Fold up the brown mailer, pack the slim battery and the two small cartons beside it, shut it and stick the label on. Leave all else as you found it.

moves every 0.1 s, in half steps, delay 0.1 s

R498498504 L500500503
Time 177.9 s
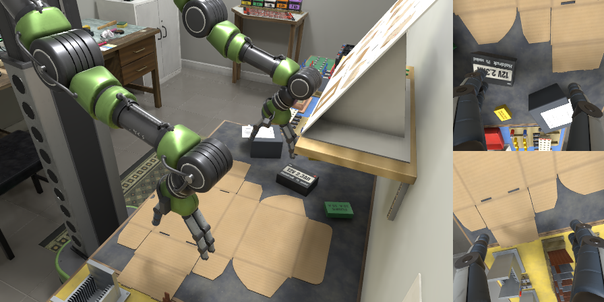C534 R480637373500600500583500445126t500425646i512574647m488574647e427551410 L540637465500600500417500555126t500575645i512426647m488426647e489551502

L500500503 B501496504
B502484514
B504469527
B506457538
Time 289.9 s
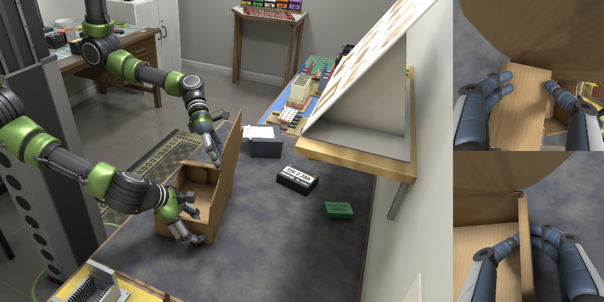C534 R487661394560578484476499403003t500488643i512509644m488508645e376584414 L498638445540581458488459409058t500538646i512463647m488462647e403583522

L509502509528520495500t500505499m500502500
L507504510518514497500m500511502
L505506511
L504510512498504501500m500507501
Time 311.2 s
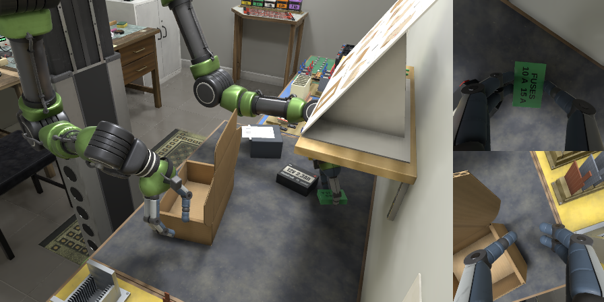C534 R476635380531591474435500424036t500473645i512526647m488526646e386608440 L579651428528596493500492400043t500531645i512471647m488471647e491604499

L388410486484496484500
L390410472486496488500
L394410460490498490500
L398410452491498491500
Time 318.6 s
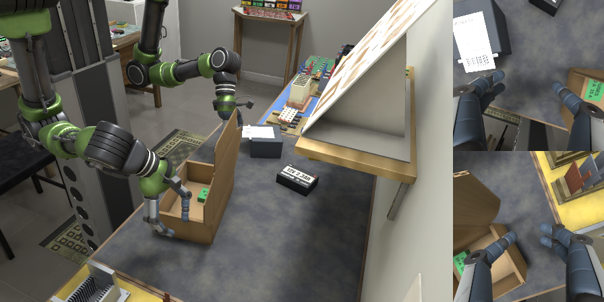C534 R476635380531591474435500424036t500473645i512526647m488526646e386608439 L513637479521598506476512404076t500547646i512454647m488454647e432606532

L644514555499490516500
L648510543498490514500
L649510534498490514500
L649512527495490513500
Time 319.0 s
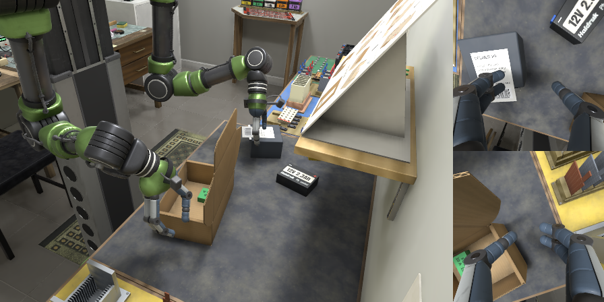C534 R476635380531591474435500424036t500473645i512526647m488526646e386608440 L535640488512599506479508403076t500547646i512454647m488454647e452611519

L649516524494490512500
L647524524494490512500
L645534525494492509500
L639546527493492507500
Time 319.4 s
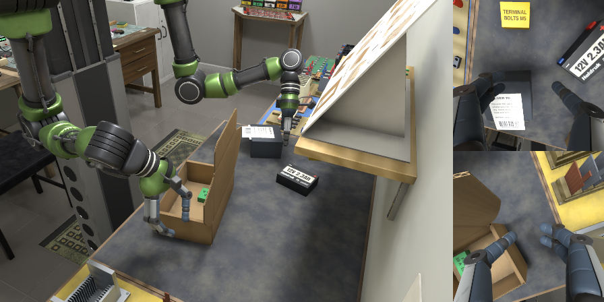C534 R476635380531591474435500424036t500473645i512526647m488526646e386608440 L559642491504600503484504401076t500547646i512454647m488454647e477610516

L632556527493492505500
L605562524
L577560519
L542546512
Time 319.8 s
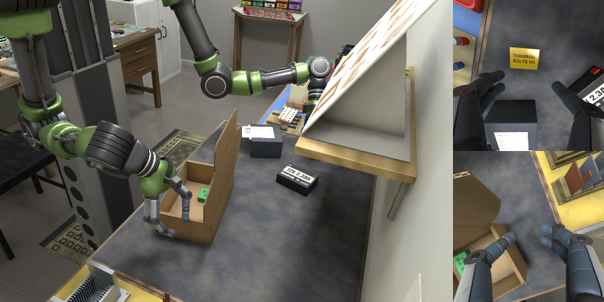C534 R476635380531591474435500424036t500473645i512526647m488526646e386608440 L580650495500600500488500401076t500547646i512454647m488454647e497604517

L520526508
hold
hold
hold
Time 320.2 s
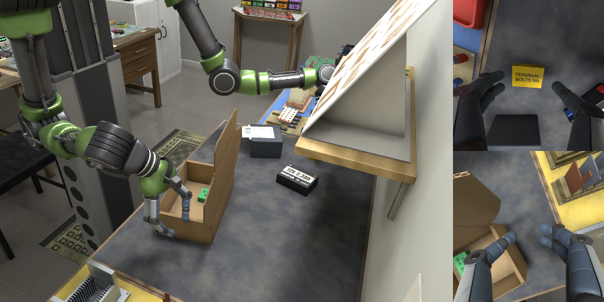C534 R476635380531591474435500424036t500473645i512526647m488526646e386608440 L586655496500600500489500401076t500547646i512454647m488454647e502602517

hold
hold
L498518501
L498534501
L497546502500498500500
